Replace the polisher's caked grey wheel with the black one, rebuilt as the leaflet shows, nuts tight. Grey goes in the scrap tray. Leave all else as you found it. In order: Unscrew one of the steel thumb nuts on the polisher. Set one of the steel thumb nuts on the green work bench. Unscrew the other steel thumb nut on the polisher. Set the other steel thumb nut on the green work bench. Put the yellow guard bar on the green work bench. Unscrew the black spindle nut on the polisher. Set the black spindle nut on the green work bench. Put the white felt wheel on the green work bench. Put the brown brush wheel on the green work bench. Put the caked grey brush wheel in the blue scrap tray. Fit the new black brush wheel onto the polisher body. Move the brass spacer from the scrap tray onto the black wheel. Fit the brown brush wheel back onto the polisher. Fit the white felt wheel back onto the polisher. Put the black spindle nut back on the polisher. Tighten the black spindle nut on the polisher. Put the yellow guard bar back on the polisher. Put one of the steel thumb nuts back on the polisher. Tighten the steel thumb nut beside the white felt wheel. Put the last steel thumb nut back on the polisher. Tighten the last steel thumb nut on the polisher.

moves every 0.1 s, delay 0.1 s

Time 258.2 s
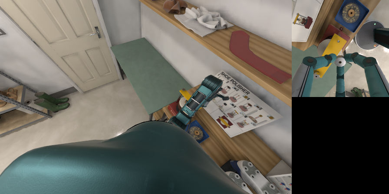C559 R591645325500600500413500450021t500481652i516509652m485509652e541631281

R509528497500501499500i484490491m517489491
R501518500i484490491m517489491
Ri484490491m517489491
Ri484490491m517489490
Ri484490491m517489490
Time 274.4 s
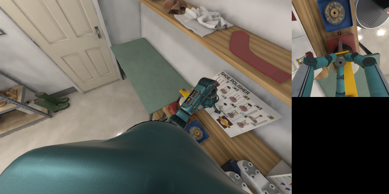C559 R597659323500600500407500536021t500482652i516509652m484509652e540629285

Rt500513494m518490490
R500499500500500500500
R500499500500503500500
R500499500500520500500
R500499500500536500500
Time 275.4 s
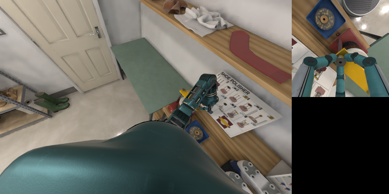C559 R597659324500600500427500568021t500482652i516509652m484509652e543624289

R500499500500499500500t500503499i496497498m504497498
R500499500500498500500t500499500i501500500m499500500
R500500500500496500500t500499500
R499500500500492500500t500498500i501501500m499501500
R499500500500476500500t500498500i502501500m498501500
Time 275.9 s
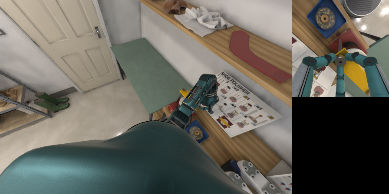C559 R597659324500600500423500563025t500479652i518511652m482510653e543625288

R499500500500460500500t500498500
R500500499500451500500
R500500500500453500500m499501500
R500500500501469500500t500499500
hold
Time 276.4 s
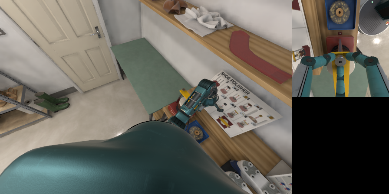C559 R597659324499600500400499497029t500477652i520512653m480511653e539632281

hold
R501500500
Rt500503500i497499500m503499500
R500500499500502499500t500505500i496497500m504497500
R500499500500505499500
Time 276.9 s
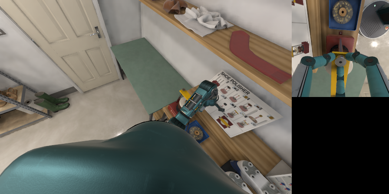C559 R597659324500600500400500496026t500479652i519511653m482511653e539632280

R500500500499506500500t500505500i499500500m501500500
R500500500499509500500t500505498i493496497m507496497
R500500500500523500500t500509495i487492493m513492493
R500500500500535500500t500509495i486492492m514492492
R500500500500528500500i487493493m513493493
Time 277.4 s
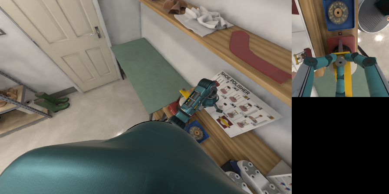C559 R597659324500600500404500528021t500482652i517510652m483510652e540630284

Rt500510496i486492493m514492493
Rt500511495i484491492m515491492
Rt500513494i483490491m517490491
R500499500500504500500
R500499500500521500500
R500499500500536500500
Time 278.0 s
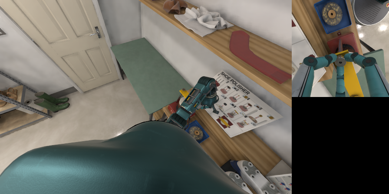C559 R597659324500600500409500542021t500482652i516509652m484509652e541627286

R500499500500529500500
R500499500499513500500
hold
R500500500500501500500
Rt500509496i486492493m513493493
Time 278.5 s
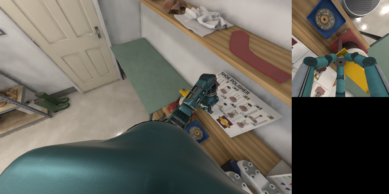C559 R597659324500600500427500568021t500482652i517510652m484509652e543624289

R500500500500500500500t500503499i495497498m505497498
R500500500500498500500t500499500i501500500m499500500
R500500500500496500500t500499500
R500500500500493500500t500498500i501501500m499501500
R500500500500483500500t500498500i502501500m498501500
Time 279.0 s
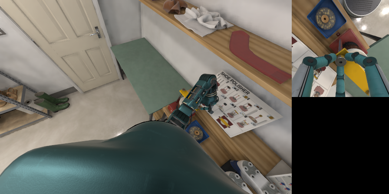C559 R597659324500600500424500565025t500480652i519511653m482510653e543625288

R500500500500471500500t500497500
R499500500500465500500t500499500
R499500500500466500500t500499500
R500500500500478500500
Rt500499500
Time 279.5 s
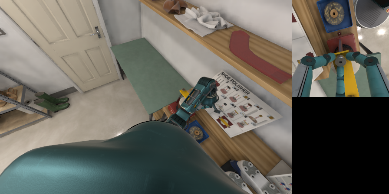C559 R597659324500600499403500524029t500478652i520512653m480511653e540630284

Rm499500500
hold
Rt500503500i496498499m503498499
R500500499501502500500t500505500i495497500m505497500
R500500499501505499500i495497500
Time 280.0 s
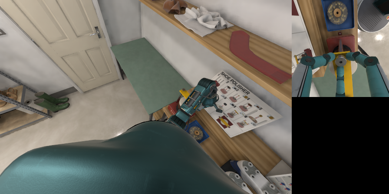C559 R597659324500600500401500517027t500478652i519511653m481511652e540630283

R500500500500506499500t500505500i500500499m501500500
R500501500500507500500t500503498i495497497m506497497
R500501500500511501500t500508496i488493494m512493493
R500500500500515500500t500513493i481489490m518490490
R500500500500511500500m518490490
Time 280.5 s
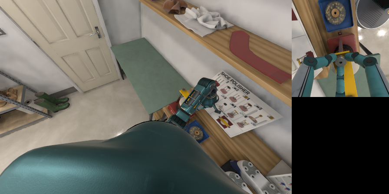C559 R597659324500600500404500529023t500481652i518510652m483510652e540630284

R500499500500505500500m518490490
hold
hold
hold
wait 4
R500498500500521500500
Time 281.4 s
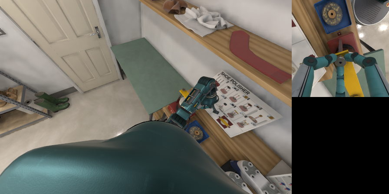C559 R597659324500600500407500538021t500482652i517510652m484510652e541629285

R500498500500538500500
R501499501500530500500
R500499500500512500500
R500499500500503500500
hold
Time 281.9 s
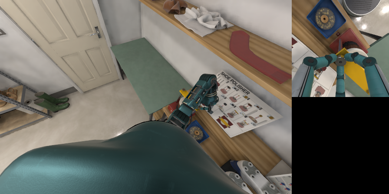C559 R597659324500600501427500568021t500482652i517510652m484509652e543625289

hold
R500499500t500509496i486492493m513493493
R500498500t500503499i495497498m505497498
Rt500499500i501500500m499500500
R500495500t500499500
R500485499500499500500t500498500i501501500m499501500
